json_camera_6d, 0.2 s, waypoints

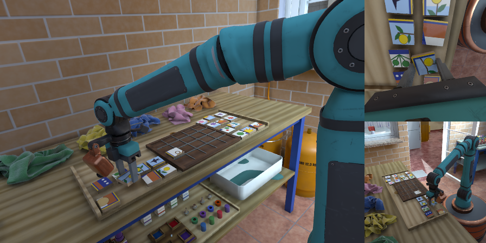R -175 172 691, 9 93 37, 80 15 -59, 53. Camera 457, -9 -93 -37
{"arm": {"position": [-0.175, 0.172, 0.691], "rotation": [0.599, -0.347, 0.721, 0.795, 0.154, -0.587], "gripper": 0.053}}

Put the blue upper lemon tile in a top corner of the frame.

{"arm": {"position": [-0.153, 0.141, 0.718], "rotation": [0.620, -0.344, 0.705, 0.779, 0.162, -0.606], "gripper": 0.043}}
